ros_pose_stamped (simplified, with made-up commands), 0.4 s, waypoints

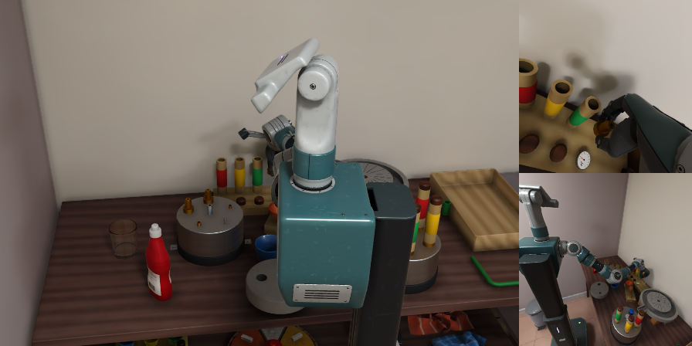R 117 -826 945, 0 -1 -100, -3 -100 1, 23, tips 14 26 124, 24 65 125, 6 64 125, -10 41 57, -21 41 52. Base. Camera 127 1001 2010, 1 -86 -51, -100 -2 1
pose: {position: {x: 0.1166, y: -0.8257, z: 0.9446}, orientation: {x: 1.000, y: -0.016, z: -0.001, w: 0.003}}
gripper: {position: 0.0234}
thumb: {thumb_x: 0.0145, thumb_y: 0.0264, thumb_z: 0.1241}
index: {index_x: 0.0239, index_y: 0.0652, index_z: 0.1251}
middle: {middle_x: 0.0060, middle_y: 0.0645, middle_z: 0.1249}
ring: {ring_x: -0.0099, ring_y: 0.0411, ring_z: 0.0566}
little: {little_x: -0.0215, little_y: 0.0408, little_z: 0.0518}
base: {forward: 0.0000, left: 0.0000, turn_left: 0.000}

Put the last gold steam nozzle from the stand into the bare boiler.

pose: {position: {x: 0.1247, y: -0.8106, z: 0.9985}, orientation: {x: 0.990, y: 0.140, z: 0.000, w: 0.001}}
gripper: {position: 0.0093}
thumb: {thumb_x: 0.0163, thumb_y: 0.0394, thumb_z: 0.1205}
index: {index_x: 0.0228, index_y: 0.0584, index_z: 0.1236}
middle: {middle_x: 0.0056, middle_y: 0.0602, middle_z: 0.1231}
ring: {ring_x: -0.0099, ring_y: 0.0420, ring_z: 0.0561}
little: {little_x: -0.0210, little_y: 0.0408, little_z: 0.0519}
base: {forward: 0.0001, left: 0.0000, turn_left: 0.000}
